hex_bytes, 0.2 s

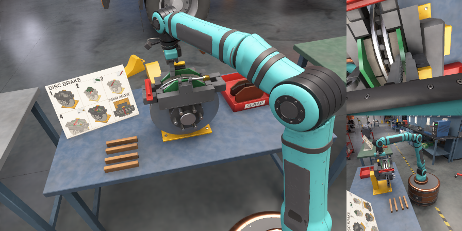R -53 505 839, 0 100 1, -16 -1 99, 8. Base. Camera 861, -6 67 74, 100 10 0

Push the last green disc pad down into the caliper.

8017F77FC800800800CAC7FF803803
